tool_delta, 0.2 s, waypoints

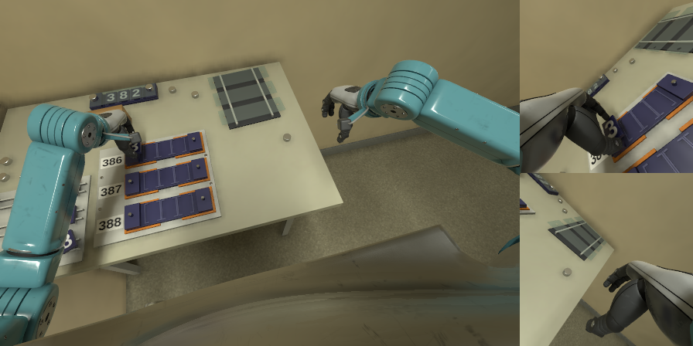R 181 458 380, 0 100 0, -26 0 97, 66, tips 15 6 125, 21 87 125, 4 87 125. L -318 491 344, 0 100 1, 26 1 -97, 25, tips 15 -19 125, 15 -75 125, 6 -44 71. Base. Camera 556, 0 88 47, 100 0 0

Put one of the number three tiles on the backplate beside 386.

R500500500500500500500t500500500i500501500m500500500 L523496511500500500486t500496500i500503500m500500501
